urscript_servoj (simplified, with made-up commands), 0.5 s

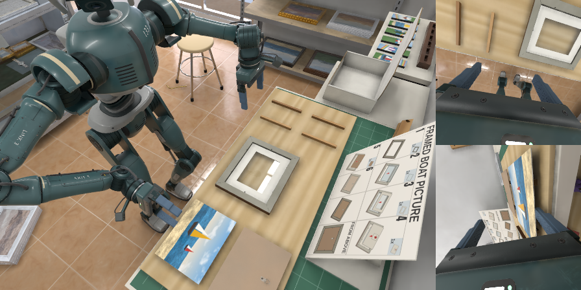R joints 77 73 -124 128 -38 -65 -150, 463 -297 74, 98 0 -21, -21 0 -98, 108. L joints 70 36 -53 109 73 -116 63, 455 166 181, 15 1 -99, 2 -100 -1, 110. Torso joints 407. Base. Camera 741 -495 792, -35 53 -78, 85 53 -2
right: servoj([1.3384, 1.2729, -2.1684, 2.2392, -0.6616, -1.1284, -2.6183])
right: rq_move(5)
left: servoj([1.2228, 0.6199, -0.9166, 1.9003, 1.2693, -2.0182, 1.0955])
left: rq_move(0)
set_torso([0.407])
set_base([0.000, 0.000, 0.0000])

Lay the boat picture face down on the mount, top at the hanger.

right: servoj([1.3655, 1.2751, -2.1602, 2.2415, -0.5829, -1.0913, -2.6598])
right: rq_move(150)
set_base([0.000, 0.000, 0.0005])
